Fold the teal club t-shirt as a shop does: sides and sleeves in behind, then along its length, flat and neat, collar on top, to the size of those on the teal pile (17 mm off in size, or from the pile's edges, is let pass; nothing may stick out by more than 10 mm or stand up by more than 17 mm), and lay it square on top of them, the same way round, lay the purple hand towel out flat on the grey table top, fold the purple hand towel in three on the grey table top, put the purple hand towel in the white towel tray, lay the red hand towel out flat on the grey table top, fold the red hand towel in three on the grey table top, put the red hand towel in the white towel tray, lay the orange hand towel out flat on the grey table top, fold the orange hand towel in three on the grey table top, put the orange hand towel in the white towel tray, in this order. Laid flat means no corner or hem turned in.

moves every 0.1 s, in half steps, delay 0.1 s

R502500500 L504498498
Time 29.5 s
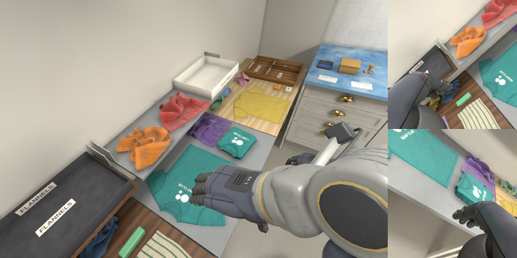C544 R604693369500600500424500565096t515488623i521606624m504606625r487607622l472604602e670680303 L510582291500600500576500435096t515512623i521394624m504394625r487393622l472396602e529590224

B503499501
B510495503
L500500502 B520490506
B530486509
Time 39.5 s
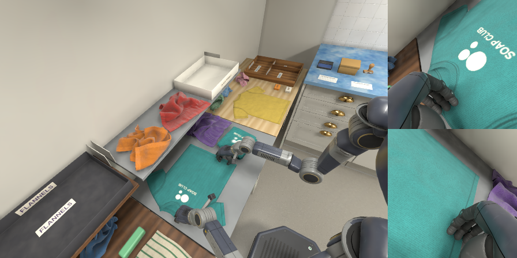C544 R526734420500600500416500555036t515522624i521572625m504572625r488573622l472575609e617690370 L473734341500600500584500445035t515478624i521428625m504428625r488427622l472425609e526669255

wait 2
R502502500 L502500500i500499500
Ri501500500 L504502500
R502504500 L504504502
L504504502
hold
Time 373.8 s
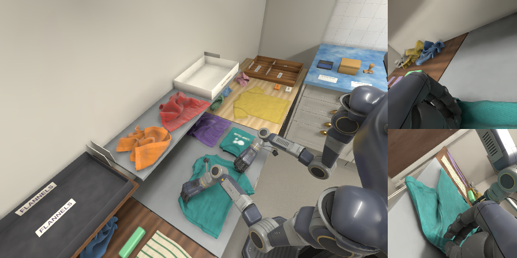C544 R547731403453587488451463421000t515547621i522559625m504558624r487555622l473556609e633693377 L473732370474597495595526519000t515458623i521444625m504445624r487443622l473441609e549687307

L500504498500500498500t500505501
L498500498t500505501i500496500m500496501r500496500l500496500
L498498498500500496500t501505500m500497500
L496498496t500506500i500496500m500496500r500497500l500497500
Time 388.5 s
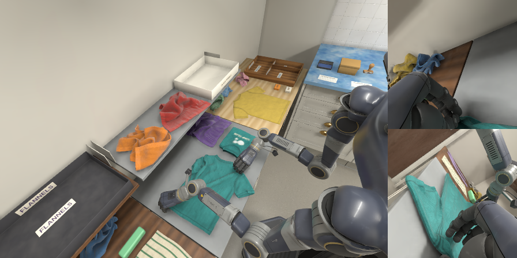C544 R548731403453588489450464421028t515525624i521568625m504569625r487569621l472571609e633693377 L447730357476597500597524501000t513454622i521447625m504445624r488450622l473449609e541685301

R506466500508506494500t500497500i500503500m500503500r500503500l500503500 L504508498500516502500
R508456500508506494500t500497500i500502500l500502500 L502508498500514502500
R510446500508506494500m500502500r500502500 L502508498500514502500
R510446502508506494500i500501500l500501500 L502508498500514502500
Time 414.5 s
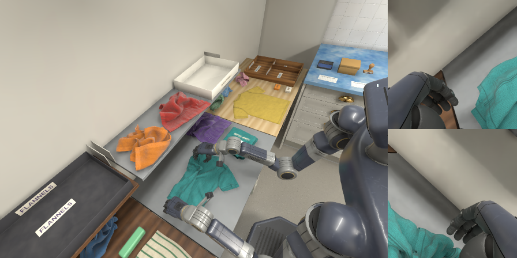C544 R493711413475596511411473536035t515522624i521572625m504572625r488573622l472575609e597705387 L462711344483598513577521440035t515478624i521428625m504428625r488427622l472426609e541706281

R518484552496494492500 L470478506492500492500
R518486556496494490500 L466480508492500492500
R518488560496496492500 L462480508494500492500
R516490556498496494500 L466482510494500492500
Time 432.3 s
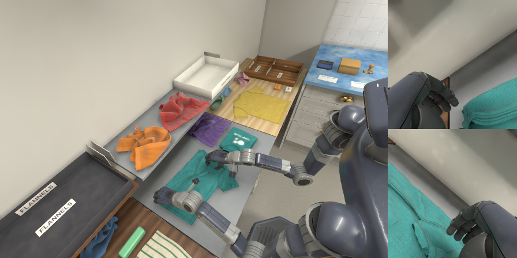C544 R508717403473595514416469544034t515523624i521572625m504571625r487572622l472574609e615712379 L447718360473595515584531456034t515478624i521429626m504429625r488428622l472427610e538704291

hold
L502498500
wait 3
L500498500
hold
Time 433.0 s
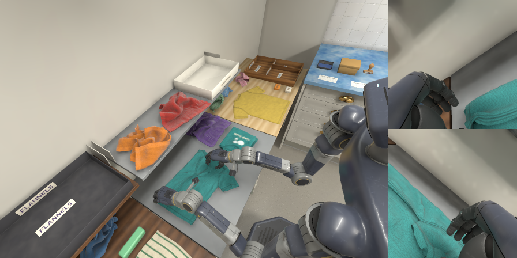C544 R508717403473595514416469544034t515523624i521572625m504571625r487572622l472574609e614712379 L447718360473595515584531455034t515478624i521429626m504429625r488428622l472427610e537704291

hold
hold
R526494492498500496500 L518496486496500496500
R550492484494500490500 L532492470494500492500
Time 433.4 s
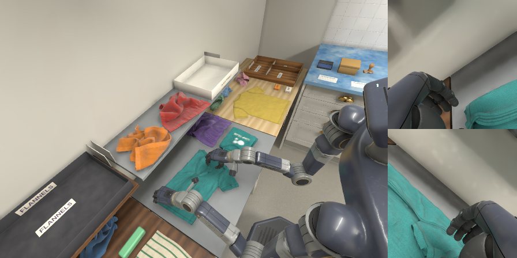C544 R512716402475596513415472545034t515523624i521572625m504571625r487572622l472574609e615712379 L449718358475596513585529455034t515478624i521429626m504429625r488428622l472427610e538705291

R560492478494500488500 L538488462496500490500
R558490478494502488500 L538490462494500490500e510506482
R556492480494502486500 L536492464494500490500
R554492482492500486500 L536492464494500488500
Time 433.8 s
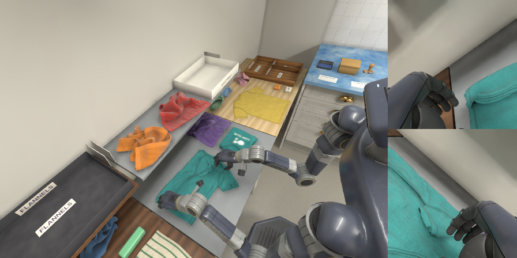C544 R523715398483598510414481546034t515522624i521572625m504571625r487572622l472574609e620713379 L456716350481598510586522454034t515478624i521429626m504429625r488428622l472427610e541706288

R556492482492500488500 L536490464494502488500
R558492482494502488500 L536490462494500490500
R556490480494500488500 L538490464494500490500
R556492480494500488500 L536490464494500490500
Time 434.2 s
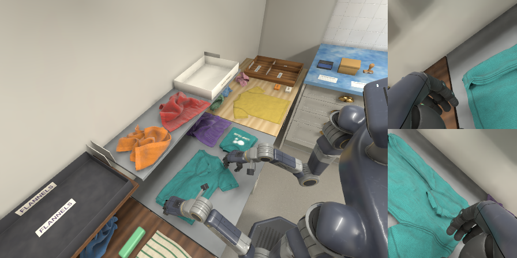C544 R535713394492600504412491547034t515522624i521572625m504571625r487572622l472574609e624713379 L464714342489599506587513453034t515478624i521429626m504429625r488428622l472427610e545708286

R556492482494500486500 L534492464494500490500
R552492484494502488500 L534492466496500490500
R532496488496500492500 L522494480
R512498496 L508498494498500498500
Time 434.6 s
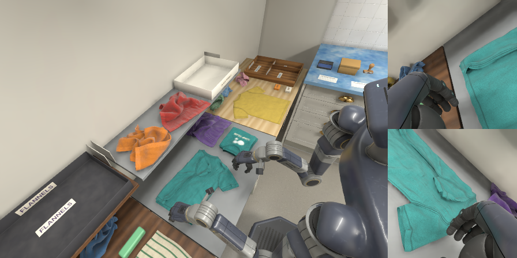C544 R546712390500600501412500548034t515522624i521572625m504571625r487572622l472574609e626714379 L471713336495600503588506453034t515478624i521429626m504429625r488428622l472427610e547709285

hold
hold
L502498500
hold
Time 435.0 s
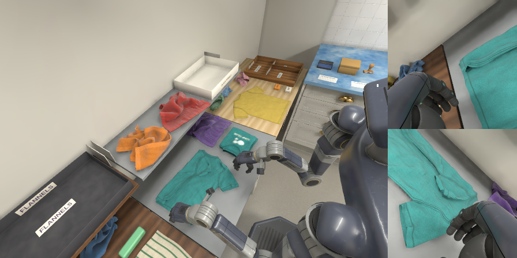C544 R546712390500600500412500548034t515522624i521572625m504571625r487572622l472574609e625714379 L471713336495600502588505453034t515478624i521429626m504429625r488428622l472427610e547709285

R498512490500502500500 L510508504
R486532476500504500500 L522528512498502498500
R480546468500504502500 L530540518498502496500
R480548468500504502500 L530542518498502496500
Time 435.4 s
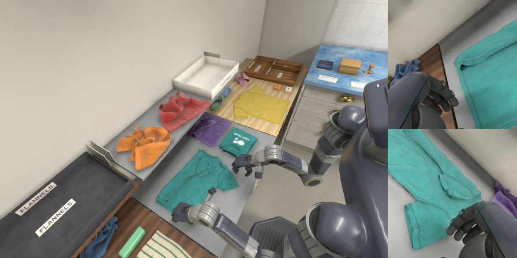C544 R543718386500600501413500550034t515522624i521572625m504571625r487572622l472574609e628714379 L474718338497600502588504452034t515478624i521429626m504429625r488428622l472427610e551710286

R484544474500504500500 L524540514498502496500
R490538482500504500500 L516538510498500496500
R496536488500504502500 L510534506
R500534496 L506532502
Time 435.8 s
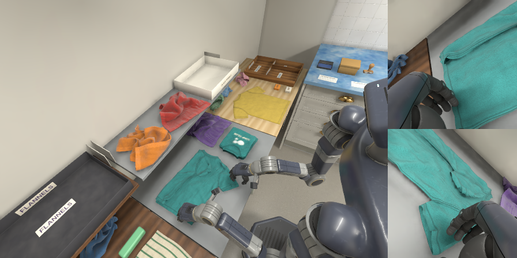C544 R540727382500600501415500552034t515522624i521572625m504571625r487572622l472574609e631714379 L478727340500600500588500452034t515478624i521429626m504429625r488428622l472427610e557712287

R502532500 L504532500
R502530500498500500500 L502530500500502500500
R502526500 L500524500
R502518500 L502518500500500500500
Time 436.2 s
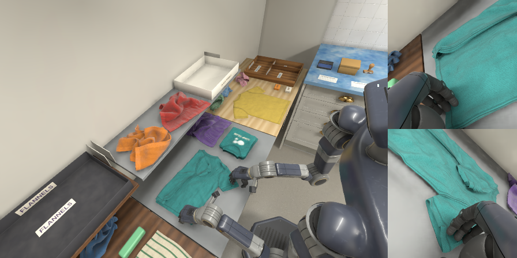C544 R540734381500600500415500552034t515522624i521572625m504571625r487572622l472574609e634714379 L478734340500600500587500451034t515478624i521429626m504429625r488428622l472427610e560712287

R502510500 L502510500
hold
Rm500501501
Rt500502501i500498501m500499501r500498500l500498500 Lt500499500i500501500r500504500l500503500
Rt500505499i500499500m500500501r500495500l500495500 Lt501494499i500503499m500501500r500506500l500506500
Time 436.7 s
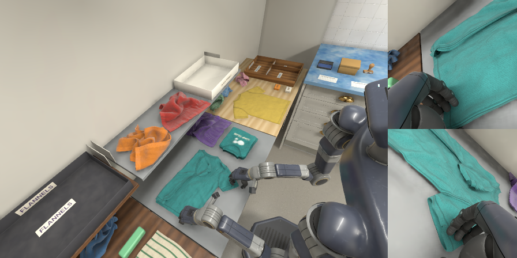C544 R540735382499600500415499552033t515522624i521571625m504570625r487572622l472574609e635714379 L478735340499600500587501451034t515478624i521429625m504429625r488428622l472427610e561713287

Rt500501500i500499500m500499500r500498500l500498500 Lt500498500i500501500r500501500l500501500
Ri500499500 Lt500496499i500502500r500503500l500503500
Rt500500501i500497500m500498500r500499500l501500500 Lt500500501i500502500m500503500r500499500l500499500
Rt500504499i500498500m500499500r500496500l500496500 Lt500495499m500501500r500503500l500503500
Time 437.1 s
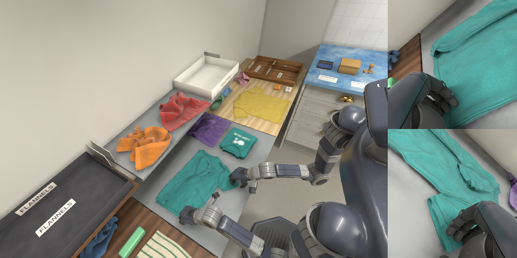C544 R540735382499600500415499552030t515524624i521570625m504569625r487569622l472571609e635714379 L478735340499600501587501451028t515474624i521431625m504431625r488433622l472431610e561713287

R504504500500500498500t500502500i500498500m500499500r500499500l500499500 Lt501488497i500506498m500503499r500503500
Rt501506499i500497500m500499500r500496500l500495500 Lt501483495i500508498m500504499r500504500l501503500
Rt500501500m500498500r500499500l500499500
Rt500502500i500499500m500500501r500496500l500497500 Lt501492498i500505499m500503500l500502500
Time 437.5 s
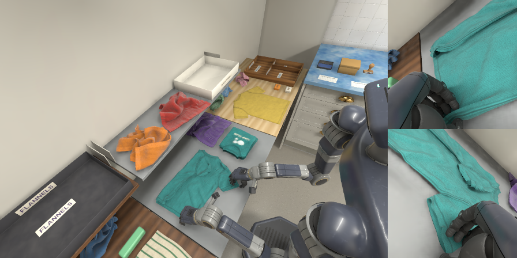C544 R540735382499600500415499552023t515529624i521567625m504567625r487565622l472567609e635714379 L478735340500600500587500451007t516459620i521438623m504435624r488436622l473434610e561713287

Rt500507498i500496499m500498500l500497500 Li500504500m500502500r500502500l500502500
Rt500499500i499500500m500501500l500498500 Lt500497500i500504500m500502500r500502500l500503500
Rt500504499i500497500m500499500r500498500l500498500 Lt500497499i500504499m500503500r500503500l500503500
Rt501509498i500494499m500497500 Lt500498500i500503499r500503500l500503500
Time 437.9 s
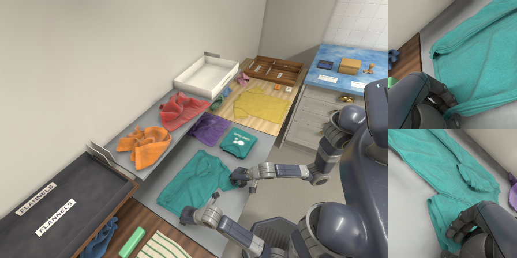C544 R540735382499600500415499552019t515531623i521565625m504566625r487563622l472565609e635714379 L478735340500600500587500451002t516456620i521441624m504438624r488439622l472437610e561713287

Rt501515496i500492498m500496499
Rt501513496i500492498m500496499r500499500l500499500 Lt500497499i500504499m500501500r500502500l500502500
Rt501508497m500497499r500498500l500498500 Lt500496499i499505499m500502500
Ri500496499m500497500r500497500l501497500 Lt500495498
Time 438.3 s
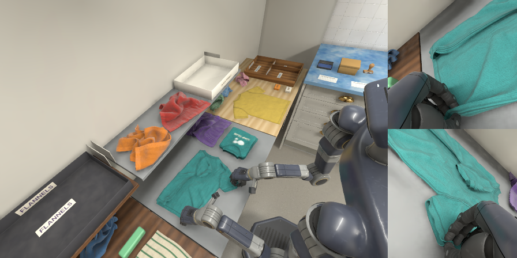C544 R540735382500600500415500553001t516544620i521559624m504562623r487561622l472563609e635714379 L478735340500600500587500451001t516456621i521441624m504440624r488441622l472439610e561713287

Ri500495499 Lt500494498i500506499m500502500r500501500l500501500
Rt500505499 Lt501493498m500502500r500502500l500502500
Rm500498500r500499500l500499500
Rt500506498i499494499r500498500l500498500 Lt501492497i499507498m500502499r500502500
Rt500507498m500498500 Li499508498m500503500l500501500
Ri499493498m500498500r500498500l500498500
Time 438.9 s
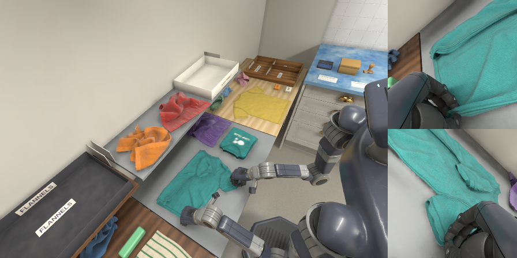C544 R540735382500600500415500552000t516544621i521558625m504558624r487557622l473559609e635714379 L478735340500600500587500451000t516456621i521442625m504442624r488444622l472442610e561713287

Rt501508497m500498500r500498500l500498500 Lt501491497r500501500l500501500
Rt501508497i500492498m500498500l500498500 Li500508497m500503499r500502500l500502500
Rr500498500 Lt501490496i500509497
Rt501509497m500498500l500499500
Ri500491497l500499500
Rt501510496m500498499r500499500l500498500
Rt501510496r500499500
hold
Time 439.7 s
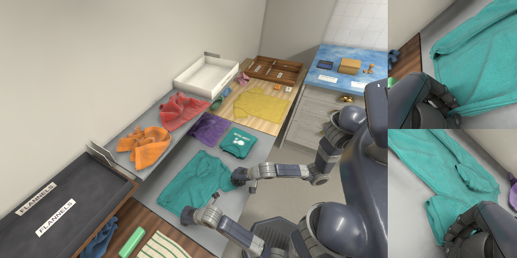C544 R540735382500600500415500553000t516545622i521557625m504555623r487553622l473555609e634714379 L478735340500600500587500451000t517456622i521442625m504444624r488446622l472444610e561713287

Lm500503499
hold
Lt500490496
Ll500501500
R500498500 L502500500r500501500
R494480504 L500492500
R486462510 L498484502
R482456514i499490497 L496478504i499510497
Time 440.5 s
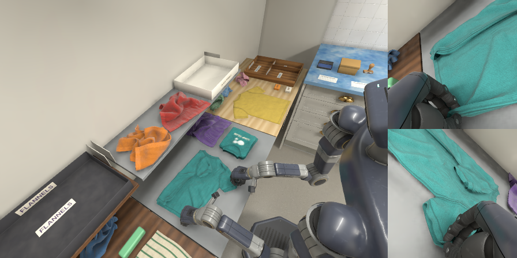C544 R538731383500600500415500552000t516545622i521558625m504555623r487553622l473555609e631714379 L478733341500600500587500451000t517456622i522442625m504444624r488447622l472445610e559712287

R482458516 L496478504
R480458518r500499500 L494480504t500489496
R476460520t501511496m500499500 L494482506m501503499
R474464522l500499500 L494484506
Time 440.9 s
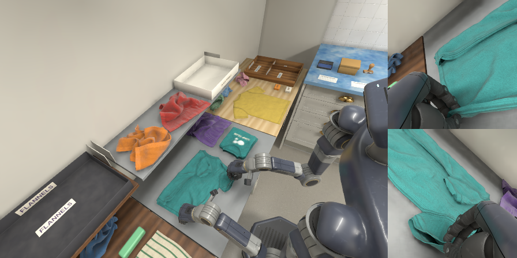C544 R533722387500600500415500552000t516544622i521557625m504554623r487553622l473555609e621713378 L476729342500600500587500451000t516456622i521442625m504444624r488447622l472445610e555711287

R470464524m500498500 L492482506498500498500i499510496r500501500l500501500
R466462526i499489496r500499500 L490482508i499511496
R464462530500498500500t501511495 L488484510e468488496
R462466532l500499500 L490486510500500498500
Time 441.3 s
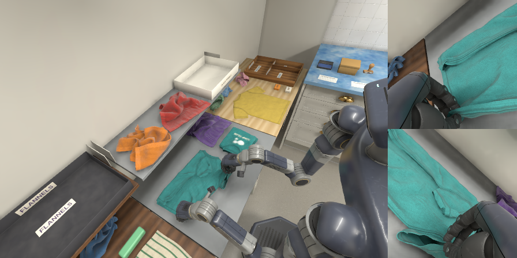C544 R525714393500600500415500552000t516545622i521557626m504554624r487552622l472554609e609710379 L474726343501600499587499451000t516456622i521442625m504444624r488448622l472446610e549709287

R462472534 L488488508
R464480532 L488490510498500498500
R464488532 L488492510498500498500
R464496532500498500500e466484502 L488496510498500498500
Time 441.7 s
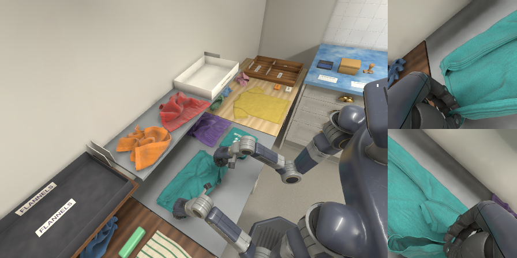C544 R516709400501600500414501552000t516545622i521557626m504554624r488551622l472553609e599706381 L471724345503600498587496451000t516456622i521442625m504444624r488448622l472446610e543707287

R466504532498498498500 L488498510498498496500
R466508530498498496500 L486500512
R466512530498500496500 L486500512498500496500
R466514530496500496500 L486500512498500496500
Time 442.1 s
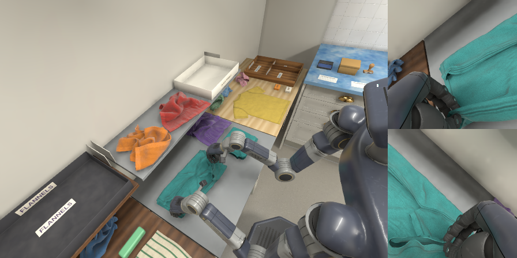C544 R508711407504600498414504550000t516545622i521557626m504554624r488551622l472553609e592703382 L467724348506600497587493452000t516456622i521442625m504444624r488448622l472446610e538705289

R468516530496498496500 L486500512498498496500
R470516530498498496500 L486500510
R472518526 L488500508498498498500
R474520524498500498500 L490502510498500496500
